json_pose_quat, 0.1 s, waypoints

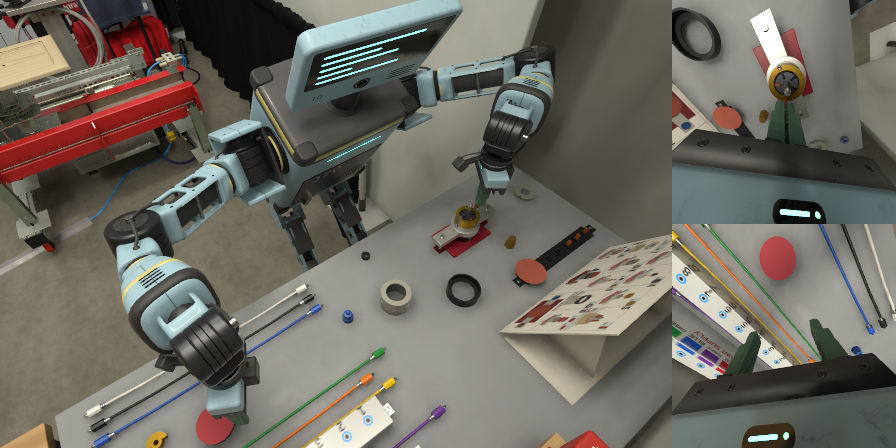R 536 -503 182, 0 0 -100, -90 44 0, 70. L 442 192 147, -1 0 -100, -80 60 0, 2. Base. Camera 818 -472 884, -54 34 -77, 57 82 -4
{"right": {"position": [0.536, -0.503, 0.182], "rotation": [0.000, -0.529, 0.849, 0.000], "gripper": 0.070}, "left": {"position": [0.442, 0.192, 0.147], "rotation": [0.002, 0.448, -0.894, -0.001], "gripper": 0.002}, "base": [0.000, 0.000, 0.000]}

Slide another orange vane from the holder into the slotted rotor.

{"right": {"position": [0.536, -0.504, 0.183], "rotation": [-0.002, -0.532, 0.847, 0.000]}, "left": {"position": [0.442, 0.192, 0.143], "rotation": [0.003, 0.444, -0.896, 0.000], "gripper": 0.000}}
